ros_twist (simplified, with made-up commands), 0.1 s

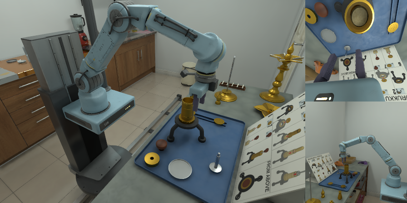R 647 42 217, 0 1 -100, 8 100 1, 50. Base. Camera 786 -509 552, -46 71 -52, 85 53 -3

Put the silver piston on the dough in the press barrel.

twist: {linear: {x: 0.192, y: -0.159, z: -0.131}, angular: {x: -0.01, y: 0.02, z: 0.88}}
gripper: {position: 0.050}
cmd_vel: {linear: {x: 0.000, y: 0.000}, angular: {z: 0.00}}
